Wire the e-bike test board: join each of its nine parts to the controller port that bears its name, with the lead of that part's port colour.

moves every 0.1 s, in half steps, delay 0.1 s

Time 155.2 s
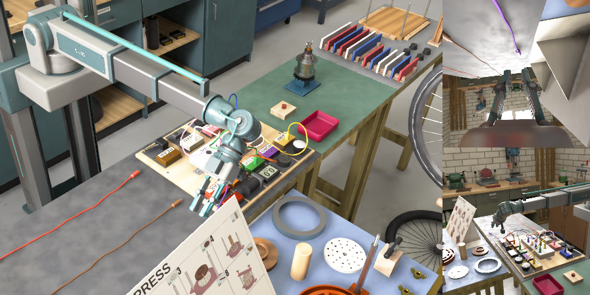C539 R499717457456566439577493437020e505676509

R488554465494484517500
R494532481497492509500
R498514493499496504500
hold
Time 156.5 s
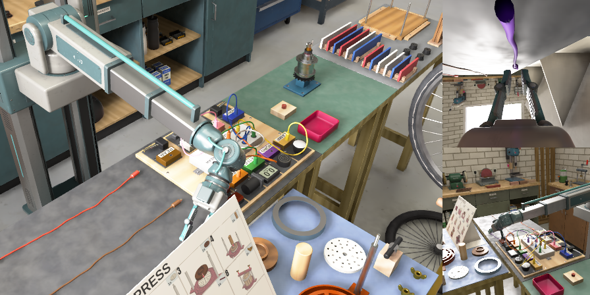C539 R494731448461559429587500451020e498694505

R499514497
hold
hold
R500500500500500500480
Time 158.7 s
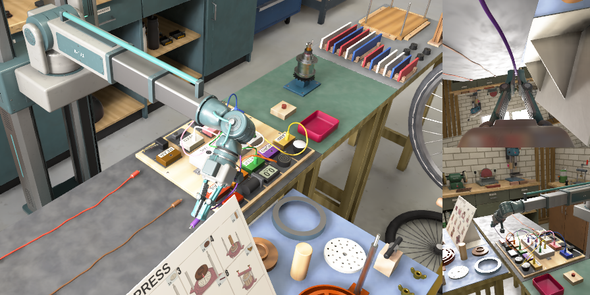C539 R501712457463568436577484438005e503674509

R551380569503536459500
R552390574503536459500
R556404579503536459500
R561426590501538458500
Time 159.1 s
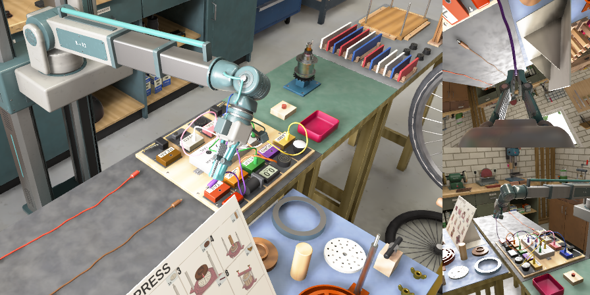C539 R510691470468577445555468423005e508650516

R566444600501538458500
R570462607503536459500
R571470610503536459500
R571476612504536457500
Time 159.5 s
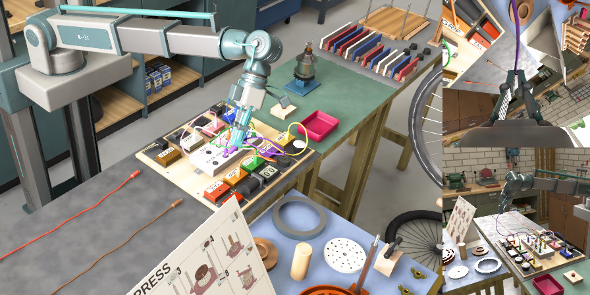C539 R522680487477585452526458413005e514637527

R570478614504536457500
R569480615504536457500
R569478615503536459500
R569478615503536459500
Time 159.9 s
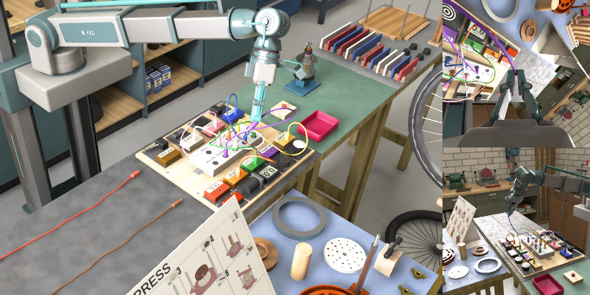C539 R534675507490590457495456410005e518631542

R567482615504536457500
R560494606504536457500
R551512595504536457500
R536544571504536457500
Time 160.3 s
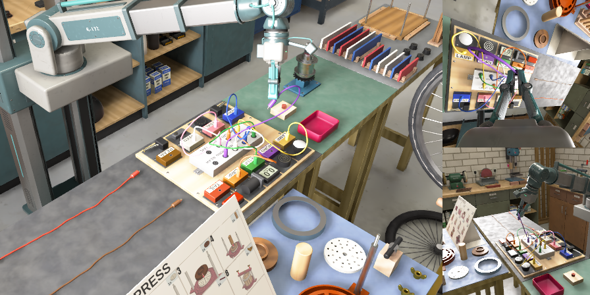C539 R546672527504591459464463414005e521628559

R522576549504536457500
R505608525501536458500
R494628511501536458500
R489638503503536459500
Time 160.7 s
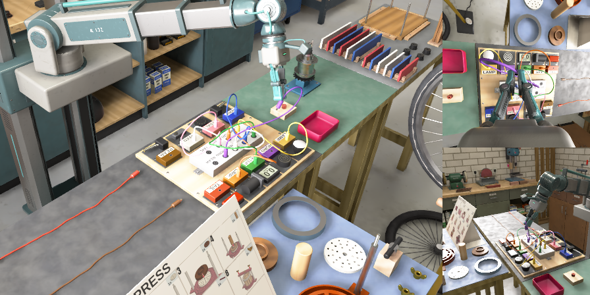C539 R551684537518589458438477425005e517639569

R487636500502534461500
R489618501502528467500
R491596501502520475500
R494564500501512484500
